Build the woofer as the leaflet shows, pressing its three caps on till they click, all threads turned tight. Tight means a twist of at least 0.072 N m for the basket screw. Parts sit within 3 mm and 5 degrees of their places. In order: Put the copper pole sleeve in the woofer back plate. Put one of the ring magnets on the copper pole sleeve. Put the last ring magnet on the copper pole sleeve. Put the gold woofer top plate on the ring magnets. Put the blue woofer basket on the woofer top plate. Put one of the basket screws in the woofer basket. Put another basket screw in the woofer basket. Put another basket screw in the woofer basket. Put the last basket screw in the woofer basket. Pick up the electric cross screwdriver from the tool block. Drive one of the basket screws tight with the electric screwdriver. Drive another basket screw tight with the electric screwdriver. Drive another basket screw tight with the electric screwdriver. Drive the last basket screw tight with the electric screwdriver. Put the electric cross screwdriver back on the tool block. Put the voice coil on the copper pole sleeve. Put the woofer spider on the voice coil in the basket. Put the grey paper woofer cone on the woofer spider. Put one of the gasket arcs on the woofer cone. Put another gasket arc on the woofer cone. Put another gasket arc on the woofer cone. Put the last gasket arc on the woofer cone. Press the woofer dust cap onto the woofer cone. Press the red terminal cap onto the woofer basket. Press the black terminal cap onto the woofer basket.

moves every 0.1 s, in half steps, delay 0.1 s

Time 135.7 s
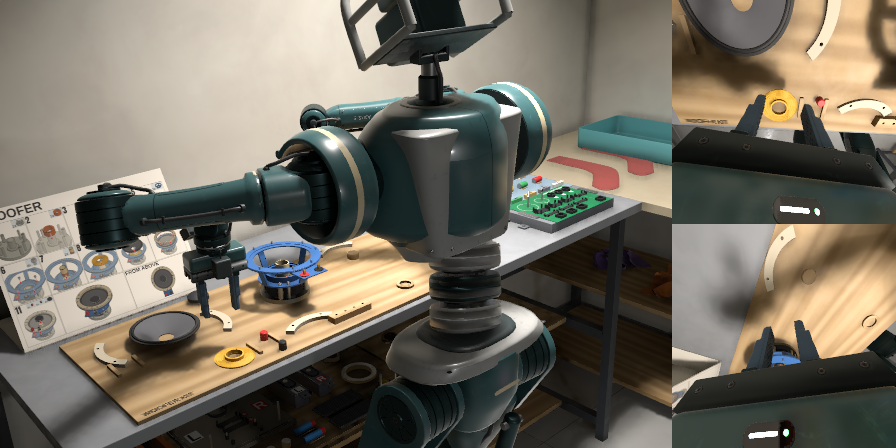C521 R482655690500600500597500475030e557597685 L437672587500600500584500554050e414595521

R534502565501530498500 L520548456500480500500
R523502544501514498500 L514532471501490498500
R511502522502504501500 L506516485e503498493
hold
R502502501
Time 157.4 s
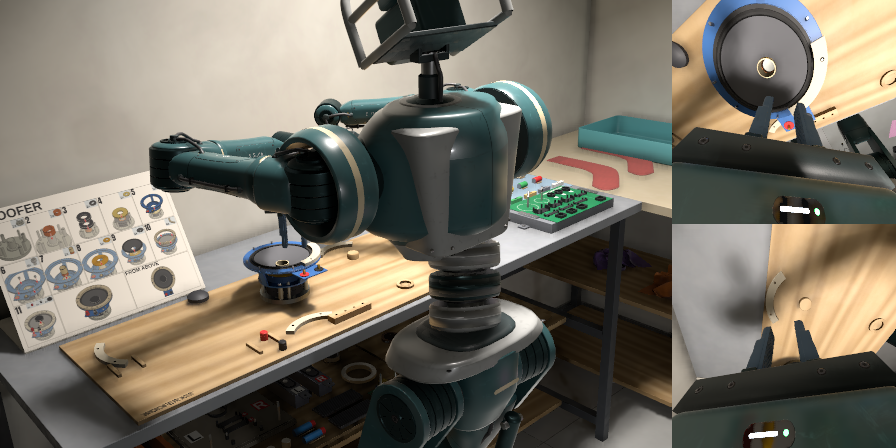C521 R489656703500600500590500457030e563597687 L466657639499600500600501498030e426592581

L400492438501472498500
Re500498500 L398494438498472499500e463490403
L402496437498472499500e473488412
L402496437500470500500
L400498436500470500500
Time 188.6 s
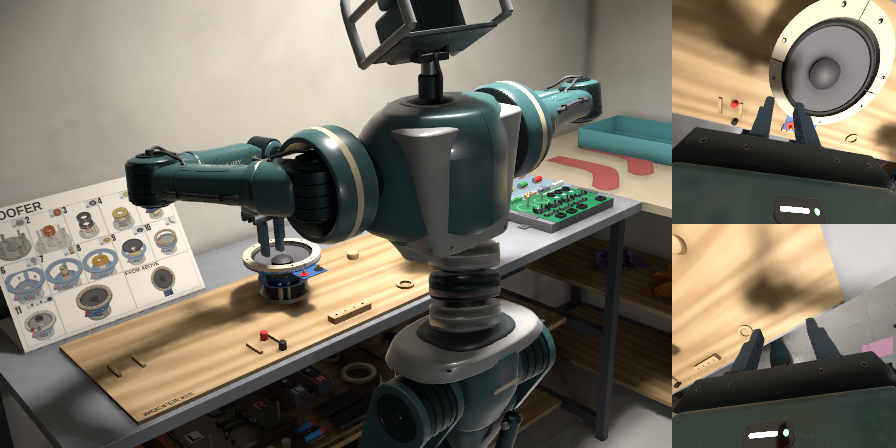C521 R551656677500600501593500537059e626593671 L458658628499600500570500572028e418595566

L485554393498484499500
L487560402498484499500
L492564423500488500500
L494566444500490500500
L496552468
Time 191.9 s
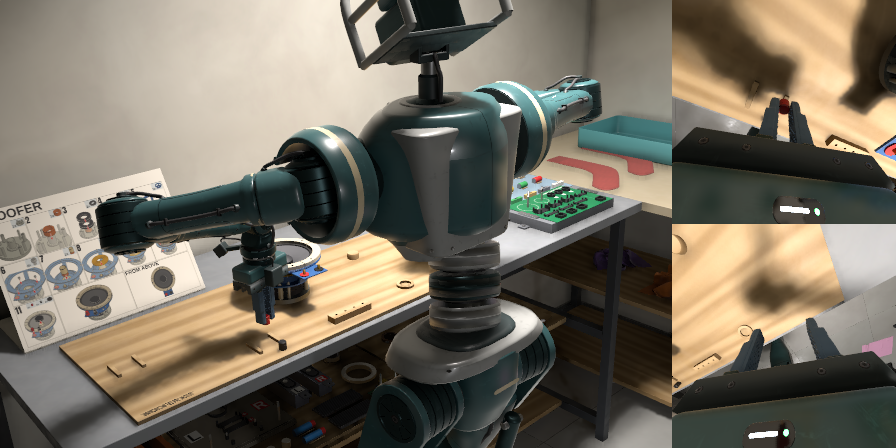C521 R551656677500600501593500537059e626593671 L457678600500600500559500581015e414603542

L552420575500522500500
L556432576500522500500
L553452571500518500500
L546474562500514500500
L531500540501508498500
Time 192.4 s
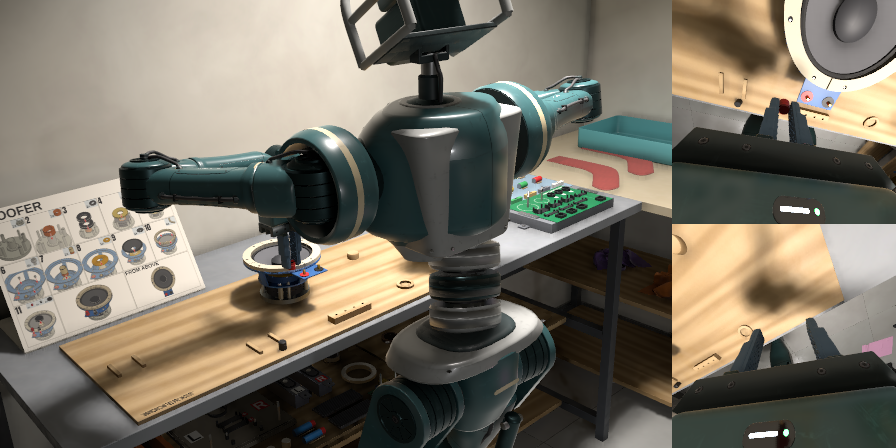C521 R551656677500600501593500537059e626593671 L470658619499600500573501568015e419595567

L515514521501504498500
L504514506
hold
hold
hold
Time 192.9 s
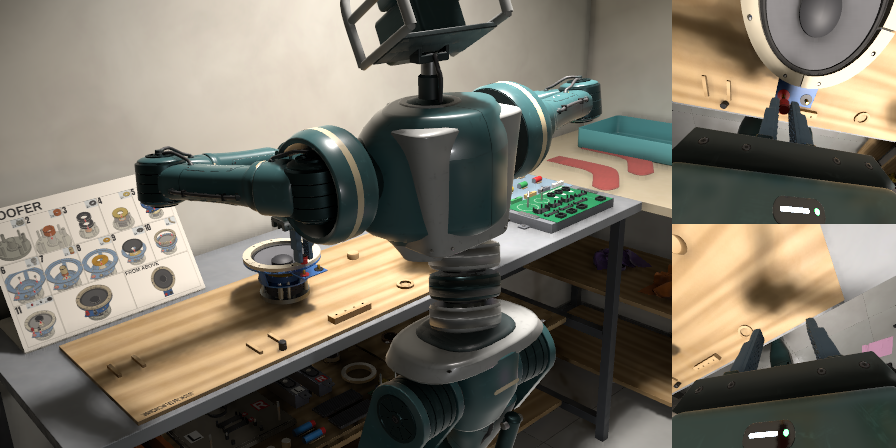C521 R551656677500600501593500537059e626593671 L474660625500600500576500565015e422596573

L500508500
L500514500501500503500
L500518500
L501518498
L500520500
L500518500
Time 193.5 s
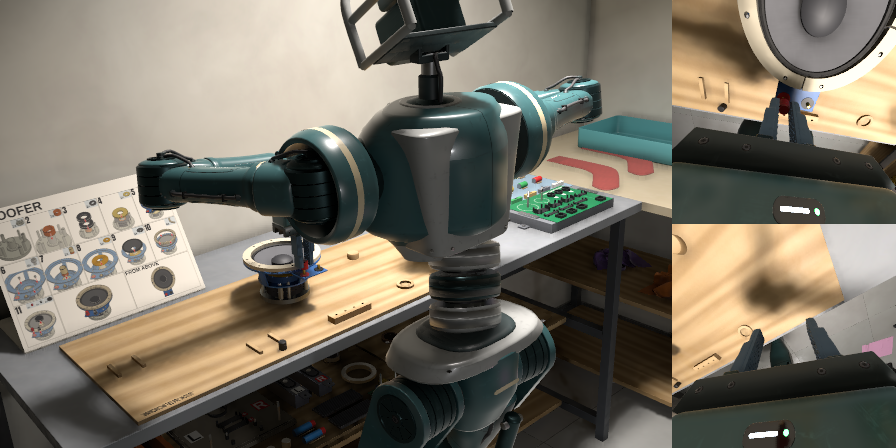C521 R551656677500600501593500537059e626593671 L475663625499600500576501565015e422598573

L500516500
L500512500
L500508500
hold
hold
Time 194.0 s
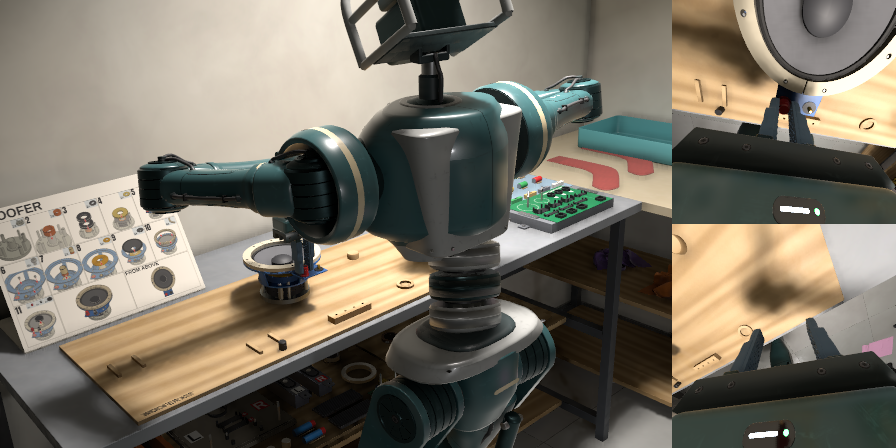C521 R551656677500600501593500537059e626593671 L474666625499600500576501565015e422599574

L501500498
L501496498
L501494498
hold
hold
L501494498500500500510
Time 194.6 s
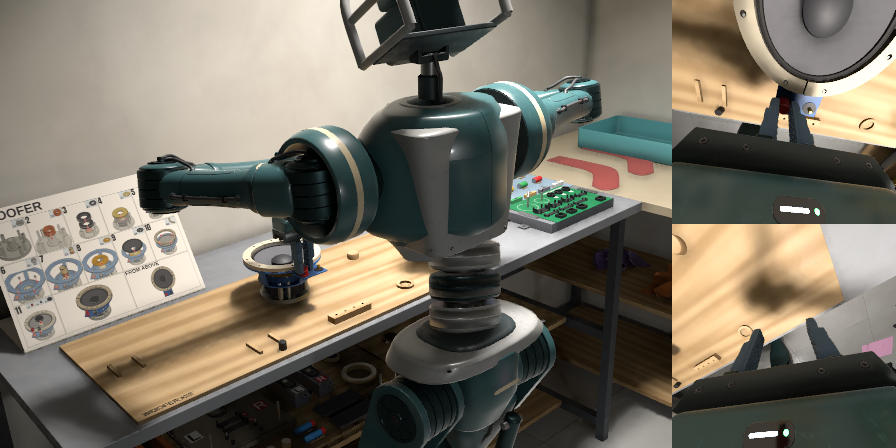C521 R551656677500600501593500537059e626593671 L474666625499600500576501565015e422599573

L501494498500500500507
hold
hold
L499492502
L500480500
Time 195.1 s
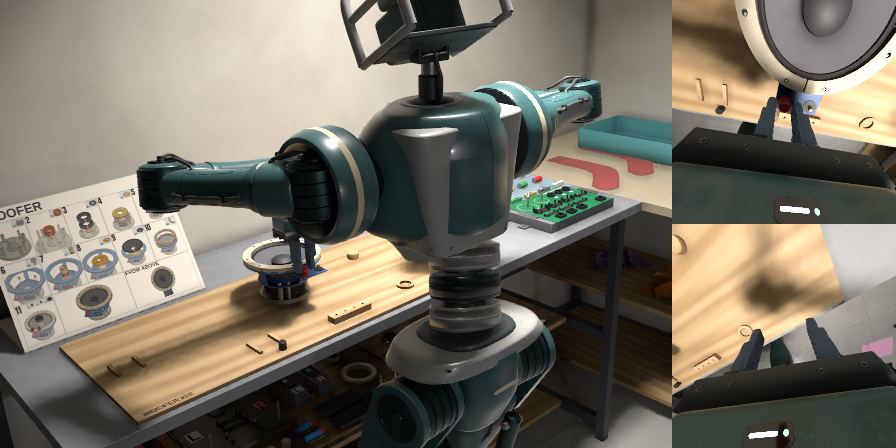C521 R551656677500600501593500537059e626593671 L474665625499600500576501565022e422599573

L498474488500502500506
L492476467500504500500
L483494441500508500500
L476520415500514500500
L473544401498520499500
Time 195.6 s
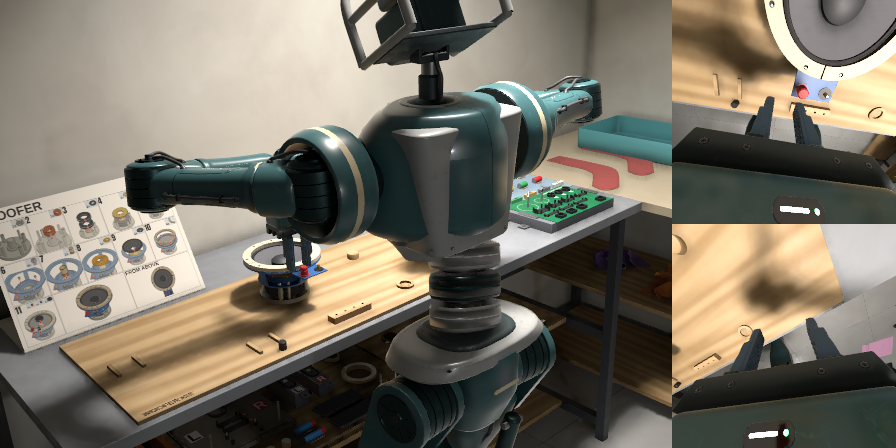C521 R551656677500600501593500537059e626593671 L472661616499600501579500561028e419596567

L471558396498522499500
L473562401500522500500e483516403
L478560416500518500500
L482552437500512500500
L490538461498506499500
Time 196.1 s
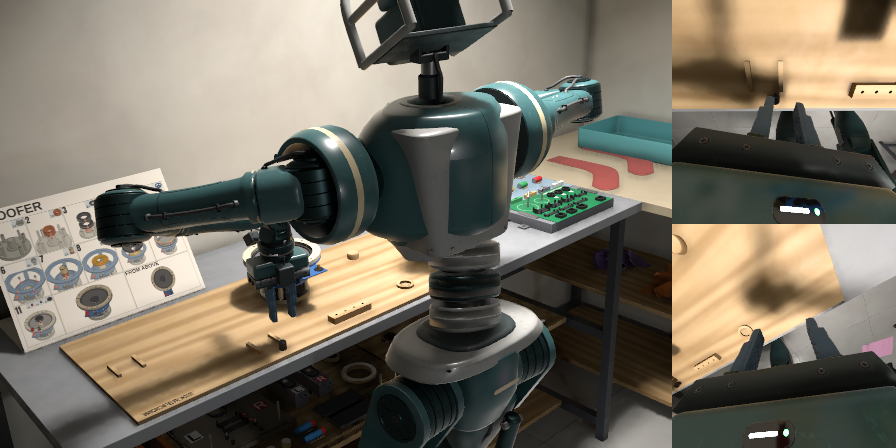C521 R551656677500600501593500537059e626593671 L465677590500600500589500545028e413601542

L495522481
hold
L500502500
hold
hold
L502506501
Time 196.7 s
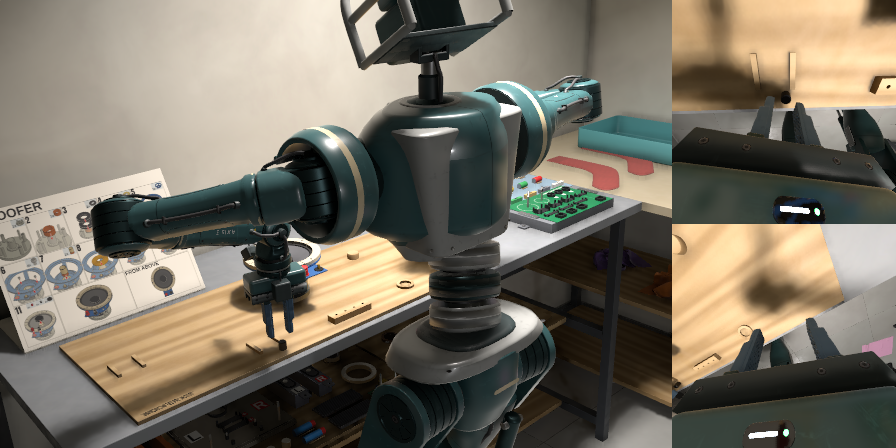C521 R551656677500600501593500537059e626593671 L464681586500600500590500544028e413603536

L504516501499500502500
L504526501
L501532503
L501528503
L500518500
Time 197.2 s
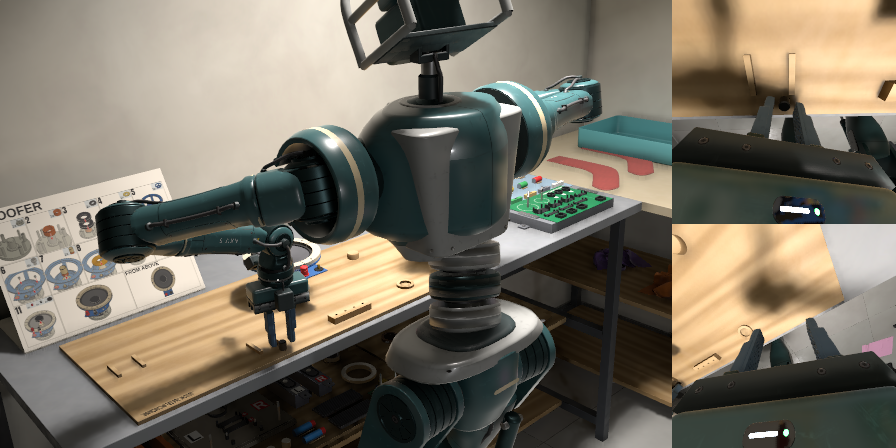C521 R551656677500600501593500537059e626593671 L465687587499600499590501544028e414606538

hold
L500502500
hold
L500500500500500500472
hold
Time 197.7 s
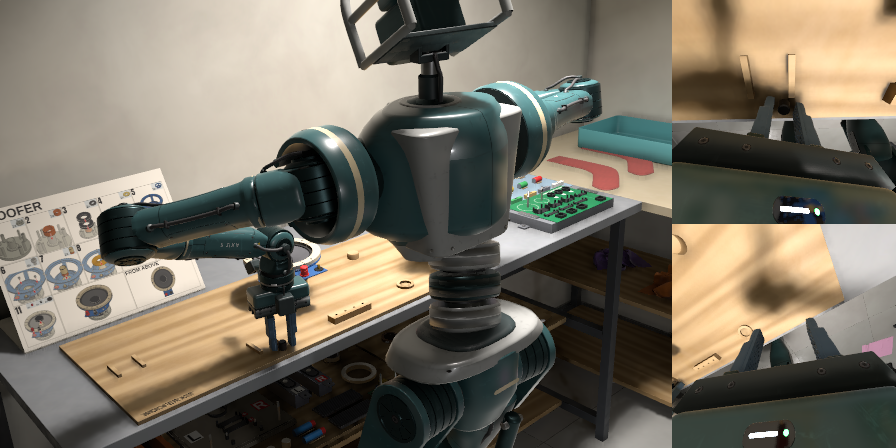C521 R551656677500600501593500537059e626593671 L465688587499600499590501544027e414608539

L500502500
hold
hold
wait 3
L500490500
L501474503
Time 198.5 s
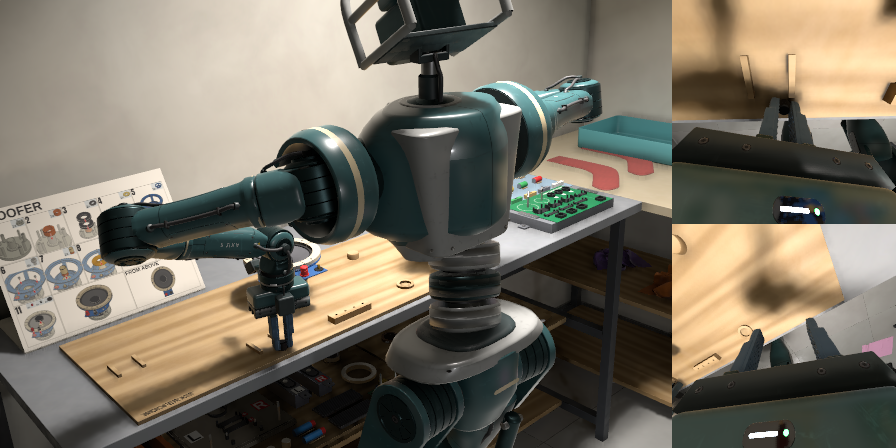C521 R551656677500600501593500537059e626593671 L465688587499600499590501544015e414608539

L506450513
L510432528500496500500
L520424553500490500500
L530424575500484500500
L536432588500482500500e514470598
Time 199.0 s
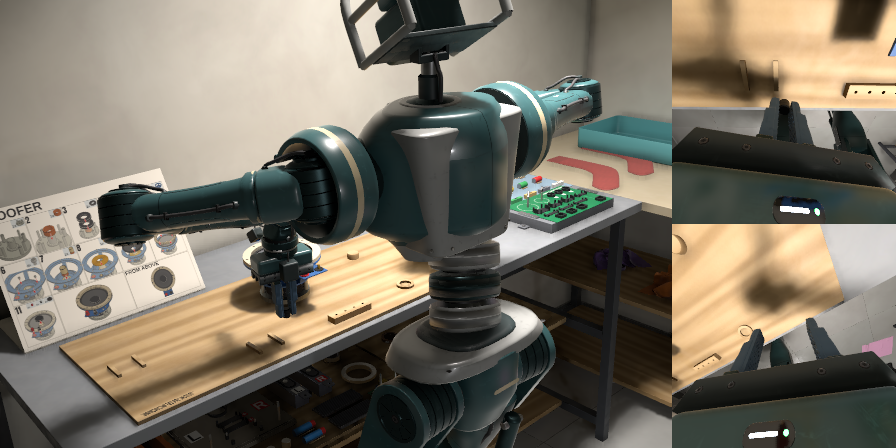C521 R551656677500600501593500537059e626593671 L468672595499600500588501548015e414602544

L537442595500484500500e524470602
L538452599500484500500
L540462600501484498500
L538478593501486498500
L530496577500490500500
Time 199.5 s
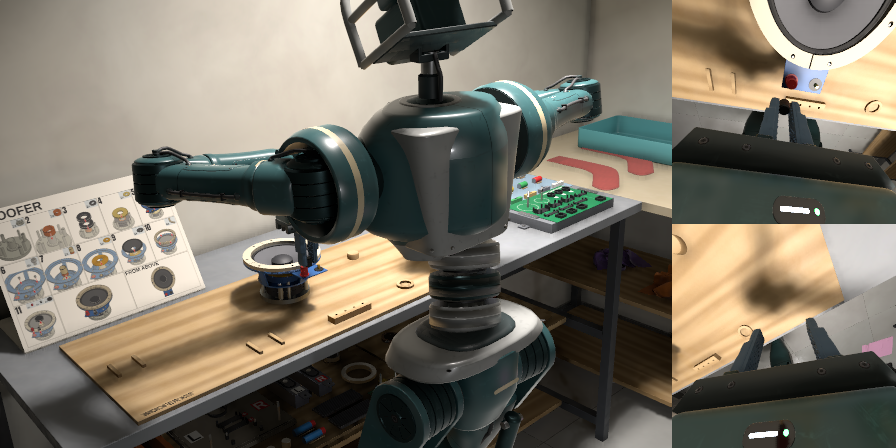C521 R551656677500600501593500537059e626593671 L478658622499600499579501562015e421596572

L517510550502494501500
L508518523
L502514505
L499506502
hold
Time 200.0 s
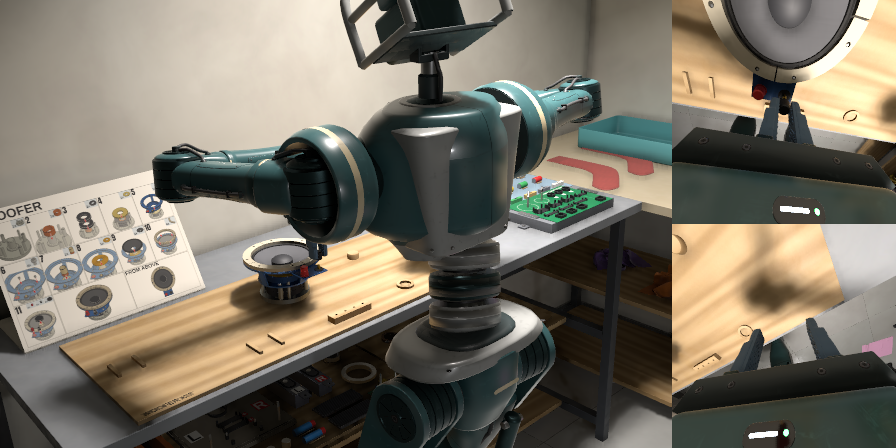C521 R551656677500600501593500537059e626593671 L482661631499600500576501565015e427597582

hold
L500508500
L500514500498500499500
L500518500
L500518500
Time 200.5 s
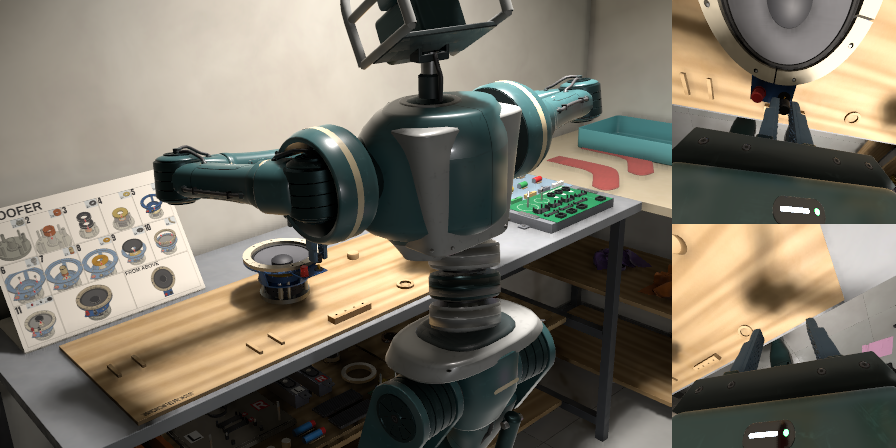C521 R551656677500600501593500537059e626593671 L482663631499600499576501565015e427598582

L500518500
L500518500
L500516500
L500512500
L501512498
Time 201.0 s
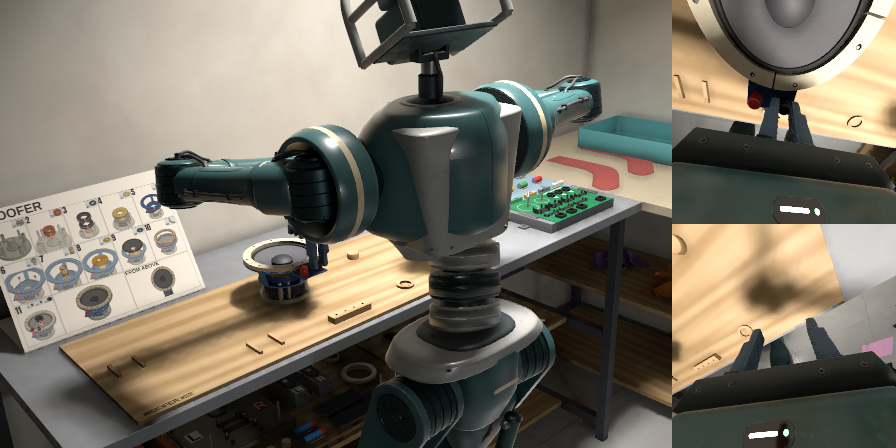C521 R551656677500600501593500537059e626593671 L481666631499600499576501564015e428600582

hold
hold
L501508498
L501504498
L501500498
L501496498
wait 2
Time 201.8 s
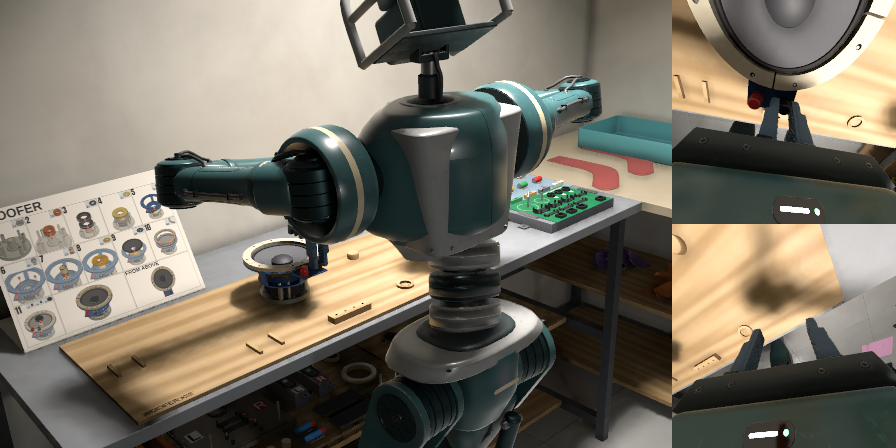C521 R551656677500600501593500537059e626593671 L481666631499600499576501564015e428600582

L501496498500500500510
L501496498500500500507
hold
hold
L499494502
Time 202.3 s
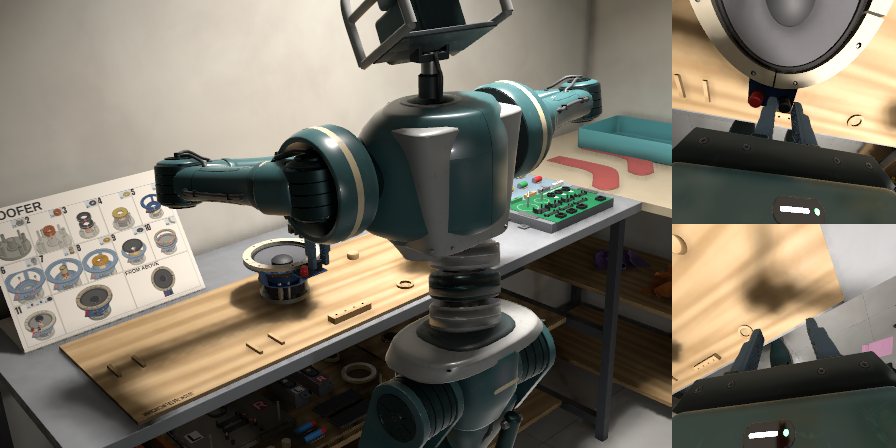C521 R551656677500600501593500537059e626593671 L482666631499600499576501564022e428600582

L500484500
L493472495500500500538
L481460488
L463458474
L439466458
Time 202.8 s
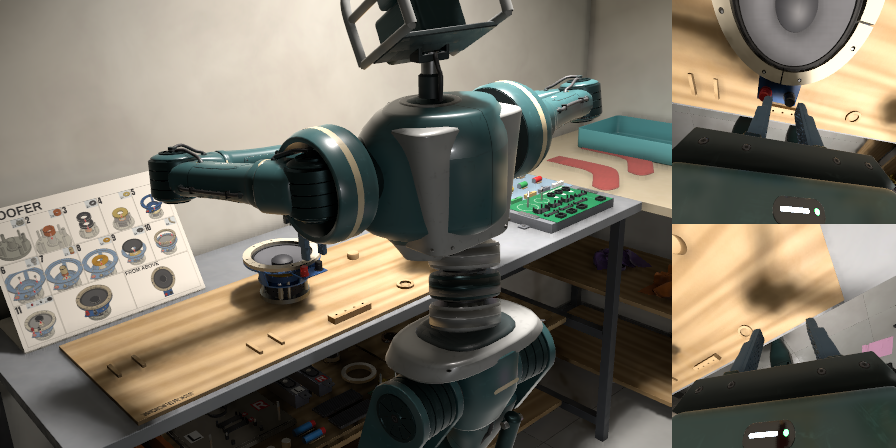C521 R551656677500600501593500537059e626593671 L479659629499600500576501565037e426597580

L418476446
L411482438
L409490438
L407494437500500500500
L413498442
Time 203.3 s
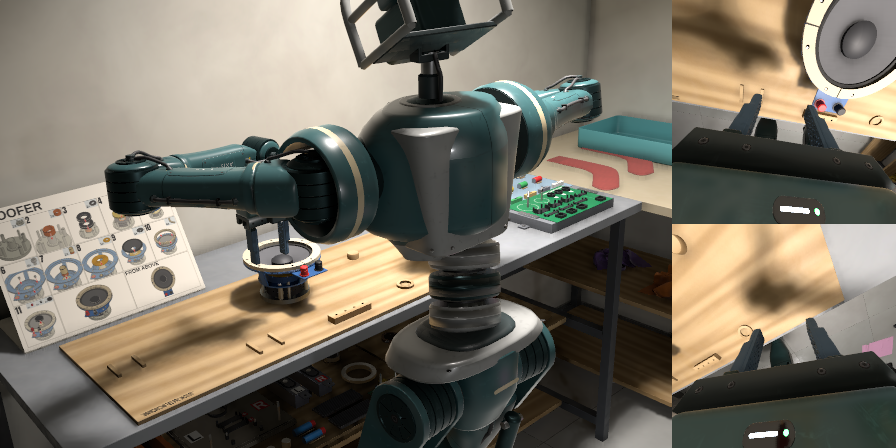C521 R551656677500600501593500537059e626593671 L456653614500600500576500565060e415593556

L426500449e490492412
L445502461e497490438
L465502475
L479500487
L491500494
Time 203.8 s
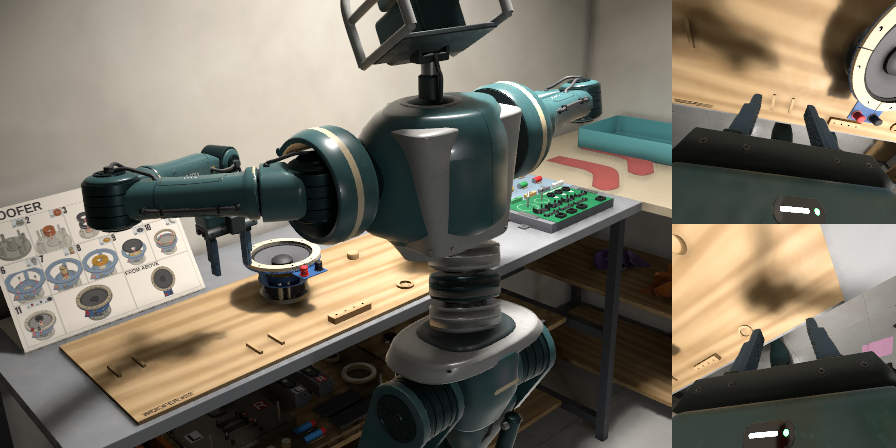C521 R551656677500600501593500537059e626593671 L441653603500600500576500564060e413591534

hold
hold
hold
hold
hold
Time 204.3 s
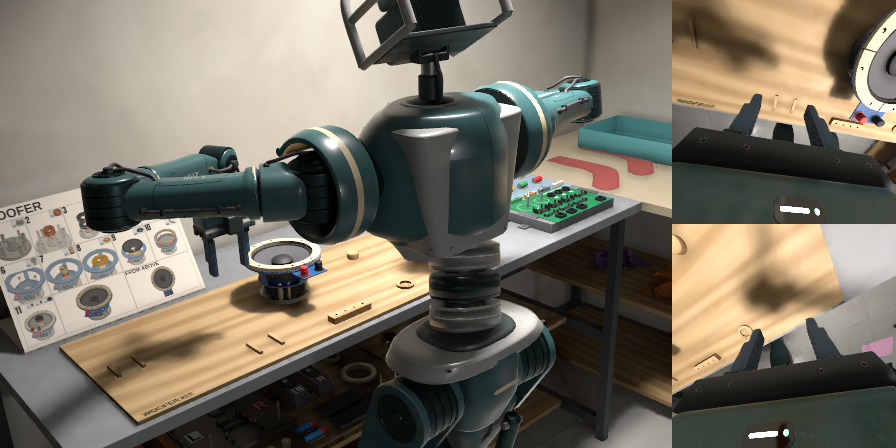C521 R551656677500600501593500537059e626593671 L440653602500600500576500565060e413591534

hold
hold
hold
hold
hold
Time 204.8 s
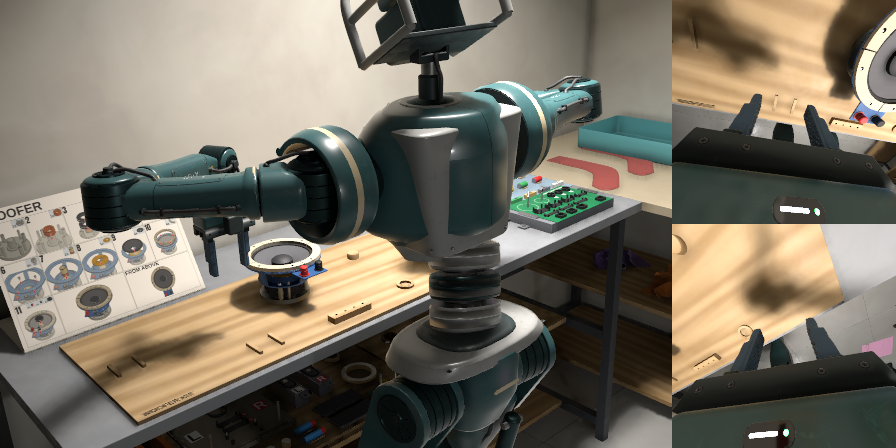C521 R551656677500600501593500537059e626593671 L440653602500600500576500565060e413591534

done
